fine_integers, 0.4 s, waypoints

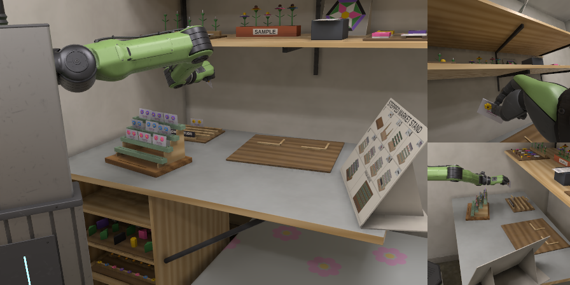R 517 -683 308, 72 -45 -54, -10 -82 56, 0, tips 21 45 123, 21 57 126, 6 34 78, -10 33 67. Base. Camera -1046 -102 559, 89 -34 -30, -37 -93 -3
51732,-68269,30827,23340,1928,10294,0,2123,4499,12293,2107,5658,12555,560,3373,7825,-973,3290,6677,0,0,0

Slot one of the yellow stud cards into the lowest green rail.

47222,-57779,29598,23769,1269,8955,0,2191,5029,12104,2065,5065,12351,562,3366,7823,-976,3313,6653,7,0,2
